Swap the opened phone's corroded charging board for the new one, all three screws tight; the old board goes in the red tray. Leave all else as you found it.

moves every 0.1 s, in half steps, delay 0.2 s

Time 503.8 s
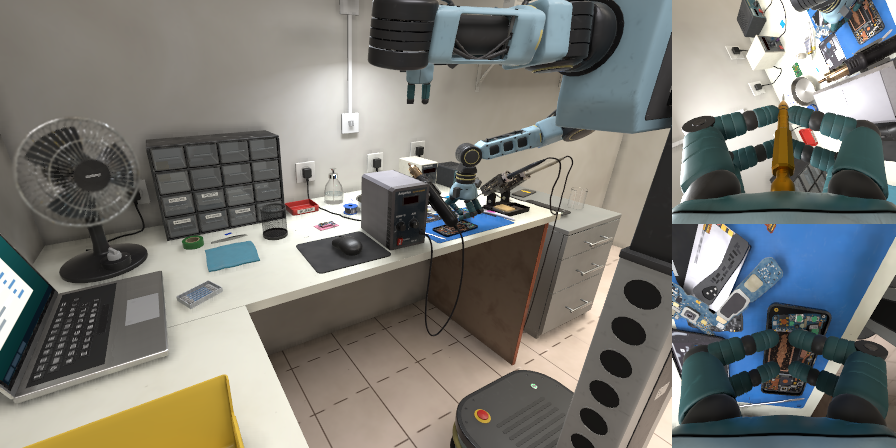C523 R601611518500600500563499422008t519488609i519512609m481512609r481488609e672530509 L554510501513572568487569429004t519510609i519489609m481495608r481506607e523483392

R504520500
hold
hold
hold
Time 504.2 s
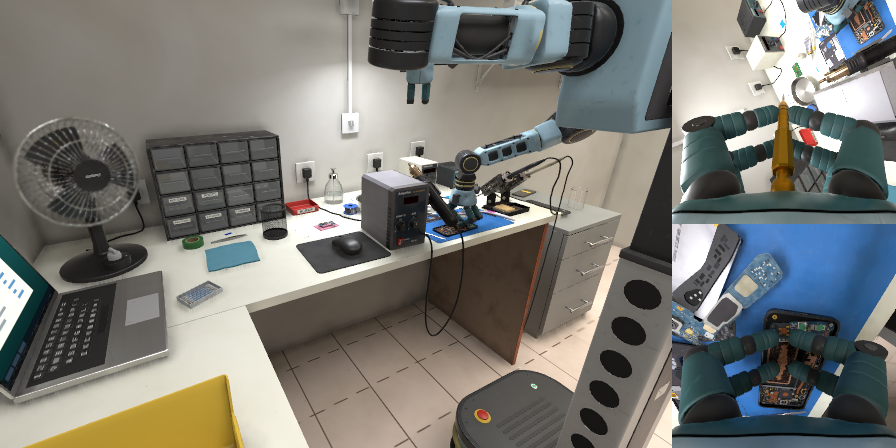C523 R601615518500600500562500422007t519488609i519511608m481512609r481488609e671531507 L554510501513572568487569429004t519510609i519489609m481495608r481506607e523483392

R502502498
hold
Ri500501502
Rt500505500i500496501m500495499r500505500
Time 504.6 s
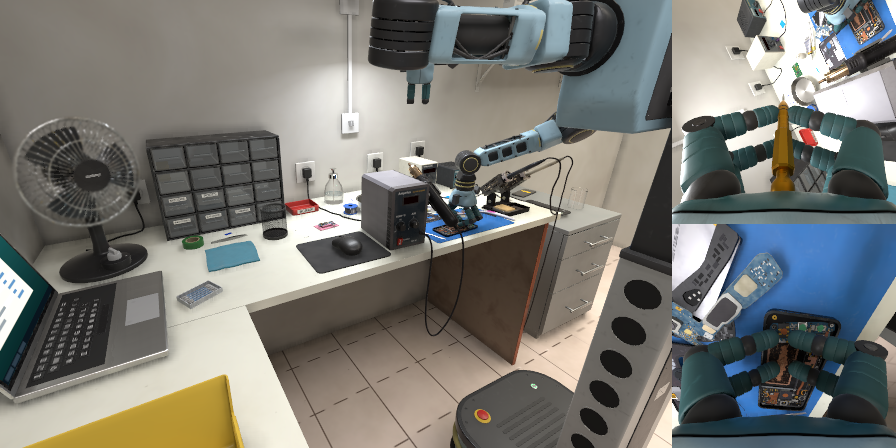C523 R601615518500600500562500422007t519488609i519511608m481512609r481488609e671531507 L554510501513572568487569429004t519510609i519489609m481495608r481506607e523483392

Rm500495500
Ri500496501m500495500
Rt500498500i500501500m500495500r500505500
Rt500501499i500498499m500498499r500502499
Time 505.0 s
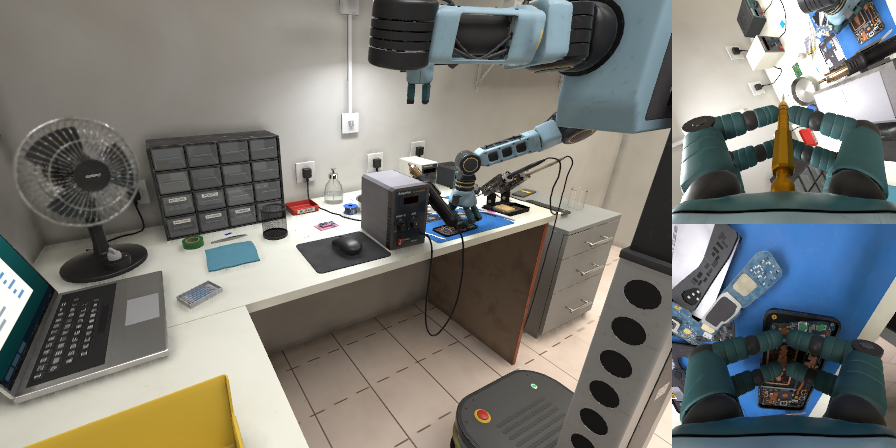C523 R601615518500600500563500422002t519492609i519509609m481508609r481492609e671531507 L554510501513572568487570429004t519510609i519489609m481495608r481506607e523483392

Rt500503498i500495497m500497497r500504497
Ri500496498r500503497
Ri500496498
Ri500495498m500497498
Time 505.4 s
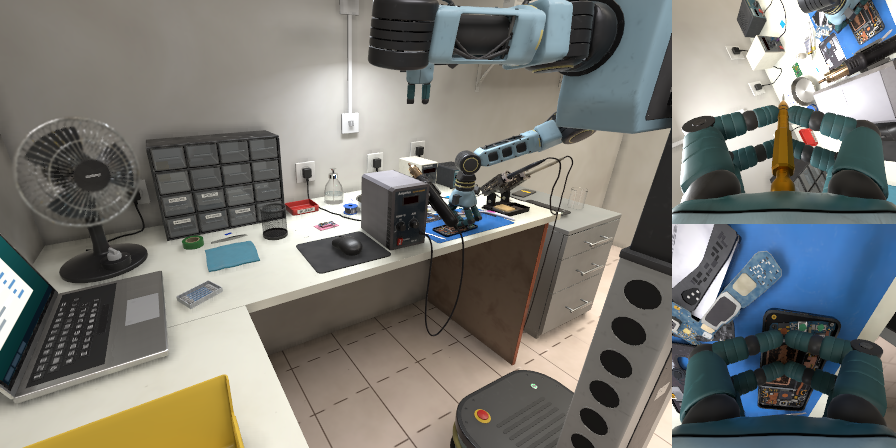C523 R601615518500600500563500422001t519492608i519509608m481506608r481494608e671531507 L554510501513572568487570429004t519510609i519489609m481495608r481506607e523483392

Rt500504498i500494497m500496497r500504497
hold
Ri500493496m500495496r500505496
hold
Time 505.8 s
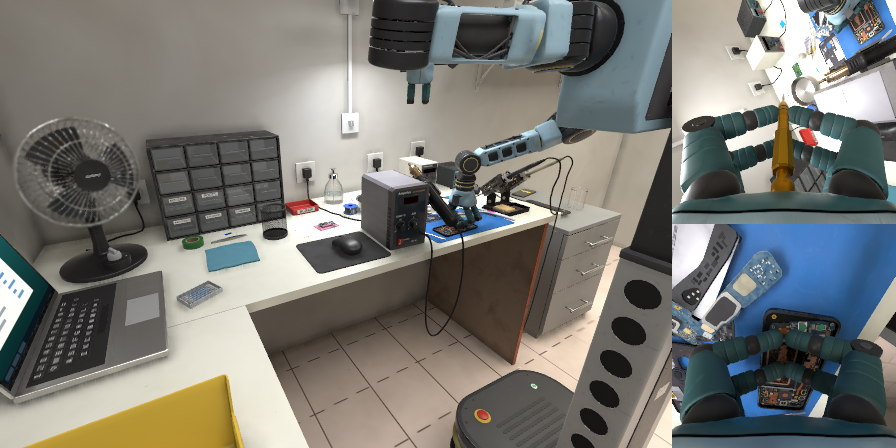C523 R601615518500600500563500422001t519492608i519509608m481506608r481494608e671531507 L554510501513572568487570429004t519510609i519489609m481495608r481506607e523483392

Rt500505497i500492495m500494496r500506496
hold
R504500500
R502498500
R502496500
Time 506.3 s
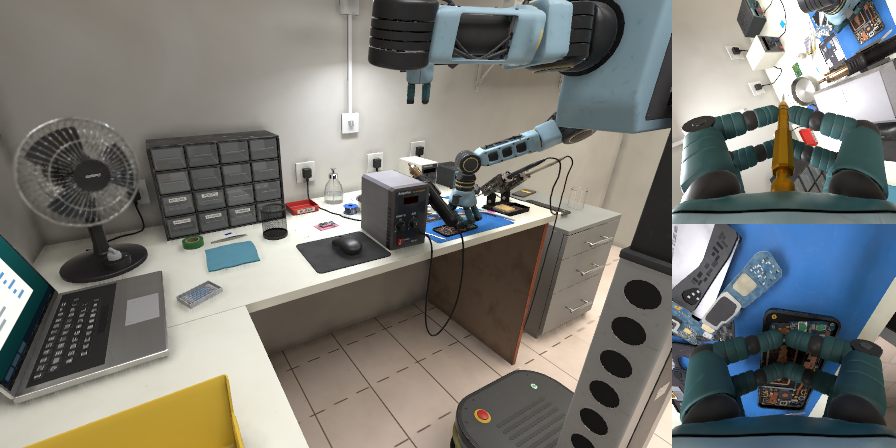C523 R601615518500600500563500422001t519492608i519509608m481506608r481494607e671531507 L554510501513572568487570429004t519510609i519489609m481495608r481506607e523483392

R502494500
R502492500
R504492500
R504492500
